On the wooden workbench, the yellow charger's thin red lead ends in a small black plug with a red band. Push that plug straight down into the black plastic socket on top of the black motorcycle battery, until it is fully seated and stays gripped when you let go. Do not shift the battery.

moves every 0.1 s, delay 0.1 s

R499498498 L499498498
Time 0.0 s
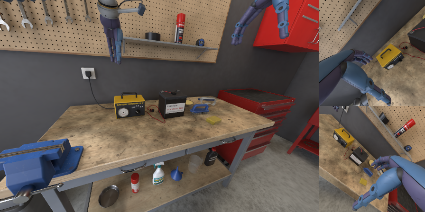C524 R577480352500600500465500594116t515473639i523611642m506611642r489611637e669497274 L457505374500600500535500406116t515527639i523389642m506389642r490388637e370490280

hold
Rr500488501
Rr499450491
Ri501500500r500428464
Rr502442437
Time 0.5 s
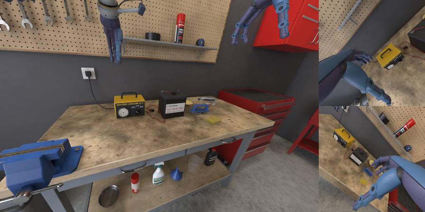C524 R577480352500600500465500594116t515473639i523611642m506611642r489573633e669497273 L457504374500600500535500406116t515527639i523389642m506389642r490388637e370490280

Rr502474447
hold
Rr501500493
Rr500500498
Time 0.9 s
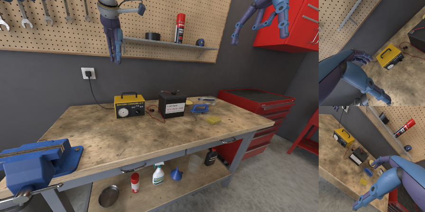C524 R577480352500600500465500594116t515473639i524611642m506611642r491531572e669497273 L457504374500600500535500406116t515527639i523389642m506389642r490388637e370490280

R497499500t500503501i500496500m500496500
R495501503t500506502i500493500m500493500
R489505509500501499500t500509502i500491500m500490500
R483509515500502499500t500511502i500490500m500490500
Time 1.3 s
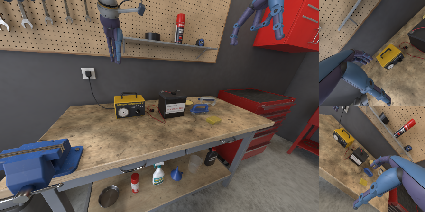C524 R576481353500600500465500594113t515477640i524605642m506605642r491531571e669497274 L457504374500600500535500406116t515527639i523389642m506389642r490388637e370490280

R476513522500503499500t500510503i500490500m500490500
R471517528500503498500t500510502i500490500m500490500
R467519532500503498500t500511500i500490500m500489500
R465520533501503498500t500511499i500489500m500489500
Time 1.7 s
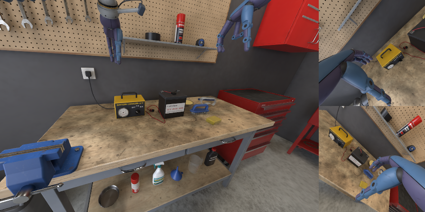C524 R566488364503600499469502595085t515492645i524591642m506592642r491531571e663489277 L457504374500600500535500406116t515527639i523389642m506389642r490388637e370490280

R465520533501504499500i500489500m500489500
R465520533501504499500t500502500i500495500m500495500
R465520534500504499500t500503497i500496500m500496500
R465521534500504498500t500504499
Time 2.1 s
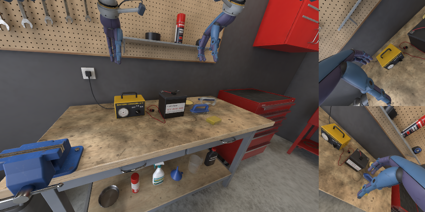C524 R553496377505600499473502596068t515497644i524580642m506580642r491531571e652478284 L457504374500600500535500406116t515527639i523389642m506389642r490388637e370490280

R465521534501503498500t500503500 L500499499
R465520534501503499500t500504501
R465520534501504499500t500507501i499496499m500496499r500500499e464489533 L500498498
R465520533501504499500t500501500i500499500m501500500r501500500e467500542
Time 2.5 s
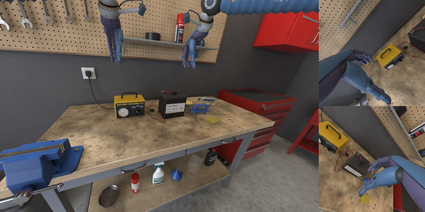C524 R537506394508600498479504598061t515503643i524578642m506578642r491531571e637469294 L457505374500600500535500406116t515527639i523389642m506389642r490388637e371490280

R465520534501503498500t500501500m501500500e470510549
R465521534500503498500i500502500m500502500e468513549
R465521534500504499500i500501500r499500500e467515548
R465520533501504499500e467518548
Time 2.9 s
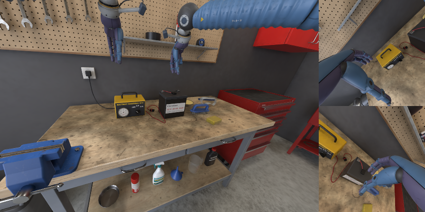C524 R523516408511599497484505599058t515505644i524578642m506578642r492531571e623470312 L457504374500600500535500406116t515527639i523389642m506389642r490388637e371490280

R465520533501503498500e465519546
R465521534501503498500e464525547
R465521534500504498500e463530547
R465521534500504499500e460527542
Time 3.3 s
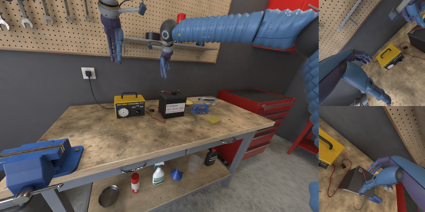C524 R508525423513599497490505599058t515505644i524578642m506578642r491531570e609478330 L457504373500600500535500406116t515527639i523389642m506389642r490388637e371490280

R467519532501503499500e460524536
R471517528501503498500e462522530
R474517524e468531532
R477520520501502499500e475544535
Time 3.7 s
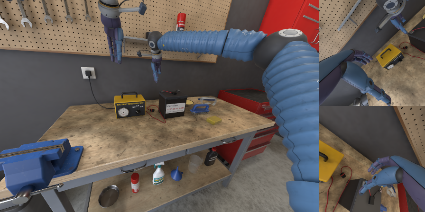C524 R495534437515599496495505600058t515505644i524578642m506578642r491531570e594488345 L458504373500600500535500406116t515527639i523389642m506389642r490388637e371490280

R482524518501502499500e480557538
R487529514500502499500e485551530
R492532509500502499500e490536519
R496534502e495518509
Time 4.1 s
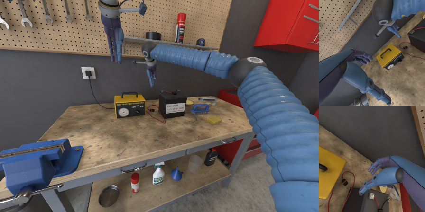C524 R489545444516599495498505600058t515505644i524578642m506578642r491531570e587507357 L458505373500600500535500406116t515527639i523389642m506389642r490388637e372490280

R499537498e500514506
R500537498501501500500e501514506
R501538498500501500500e501517507
R502539499e501519507
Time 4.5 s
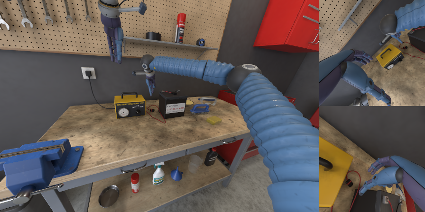C524 R488559445517598496499505600058t515505644i524578642m506578642r491531570e587513360 L458504373500600500535500406116t515527639i523389642m506389642r490388637e371490280

R502538498e500518507
R500531498500501500500e499517506
R500524498
R500517498
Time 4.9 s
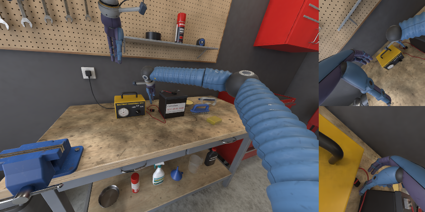C524 R489577444517598495500505600058t515505644i524578642m506578642r491531570e589519362 L458504373500600500535500406116t515527639i523389642m506389642r490388637e371490280

R500510498
hold
R500500499
hold
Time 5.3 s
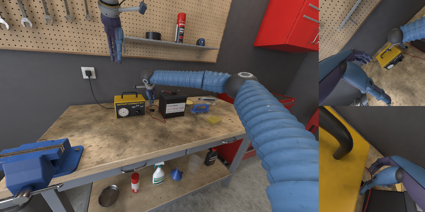C524 R489581444517598495500505600058t515505644i524578642m506578642r491531570e589521363 L458504373500600500535500406116t515527639i523389642m506389642r490388637e371490280

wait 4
R499497497
R499496497
hold
hold
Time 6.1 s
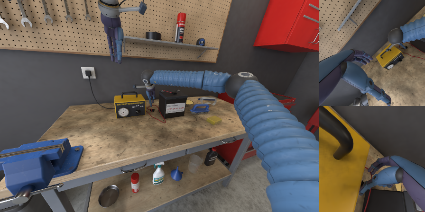C524 R489581444517598495500505600058t515505644i524578642m506578642r491531570e590521362 L458504373500600500535500406116t515527639i523389642m506389642r490388637e371490280

hold
R500503498t500502500i500497500m500497500
R501508498t500504500i500495500m500496500
R503515498500501499500t500504500i500495500m500496500e498511504
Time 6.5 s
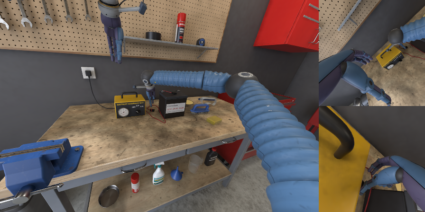C524 R489582444517598495500505600055t515506644i524576642m506577642r491531570e590521363 L458504373500600500535500406116t515527639i523389642m506389642r490388637e371490280

R503520498t500505500i500495500m500496500e498514505
R502520499t500505500i500495500m500496500e497513505
R501516499t499505500i500495500m500496500e498512504
R500511498t499505500i500495500m500496500
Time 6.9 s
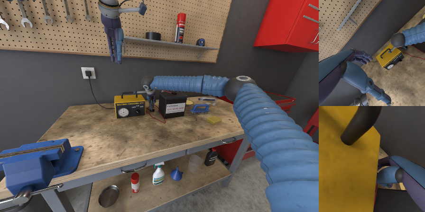C524 R490591444518598494501505600041t515514644i524569642m506571642r491531570e590525364 L458505373500600500535500406116t515527639i523389642m506389642r490388637e371490280

R500507498t500505500i500495500m500496500
Rt500505500i500495500m500496500
Rt500505500i500495500m500496500 L499498498
Rt500505500i500495500m500496500
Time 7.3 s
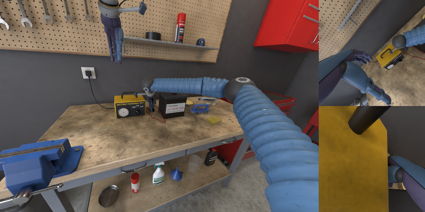C524 R491594444518598495501505600029t515520644i524563642m506566642r491531570e591526364 L458504373500600500535500406116t515527639i523389642m506389642r490388637e371490280

Rt500505500i500499500m500496501
Rt500499500m500496501
Rt500499500m500495500
Rm500494500
